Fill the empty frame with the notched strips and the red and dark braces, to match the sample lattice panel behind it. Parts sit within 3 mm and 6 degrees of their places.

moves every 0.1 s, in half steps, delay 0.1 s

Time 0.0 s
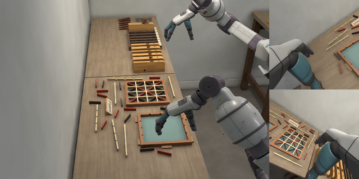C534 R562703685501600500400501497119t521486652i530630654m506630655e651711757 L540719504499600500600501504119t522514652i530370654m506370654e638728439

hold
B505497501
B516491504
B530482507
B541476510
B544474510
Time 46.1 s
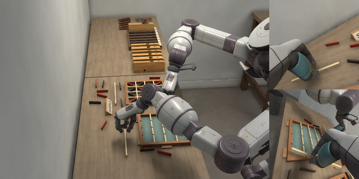C534 R541760601494600497456495410000t521547654i525569655m509555583e583712736 L484764554493600499597507522005t522460653i524424655m509446593e590729474

R486524433496462502500
R489524439496464502500
R493520453496472500500t501504498
R495514470496482500500
R496506486
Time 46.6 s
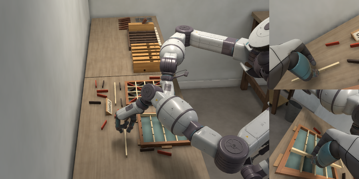C534 R538765585495600492487492401000t521547653i525569655m509555583e573718723 L484764554493600499597507522005t522460653i524424655m509446593e590729474

hold
hold
hold
hold
R502504504492498503500
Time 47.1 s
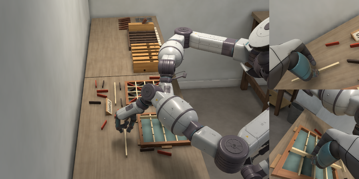C534 R537766583495599491490491401000t521547653i525569655m509555583e572719722 L484764554492600499597507522005t522460653i524424655m509446593e590729474

R505508507489498505500
R505510507491500507500
R504508504494502505500
R504508498498502502500
R502510498
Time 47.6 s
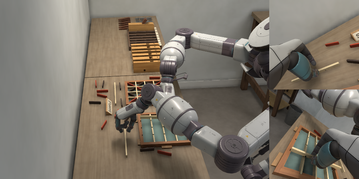C534 R538768584491598485490484402000t521547653i525569655m509555583e575722726 L484764555492600499597507522005t522460653i524424655m509446593e590729474

R500510500502502496500
R502508502501500492500
R500506500501500490500
R500506498499498492500e495496493
R500506498499498494500e498498496
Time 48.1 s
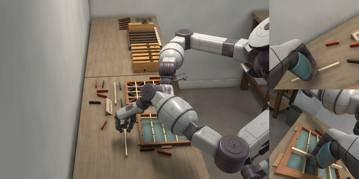C534 R538770584496599486489485402000t521547653i525569655m509555583e575724725 L484764554493600499597507522005t522460653i524424655m509446593e590729474

R498502500501498494500
hold
R500500500
hold
Rt502504499
hold
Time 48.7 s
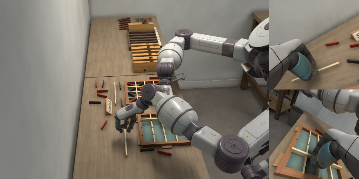C534 R538770583499599486490486402000t521547653i525569655m509555583e574723724 L484764554493600499597507522005t522460653i524424655m509446593e590729474

R500504500
R500512500
R500516500t501502499i500498499
R500514500t499500500i500499500
R498508500t500499500i500501500
hold
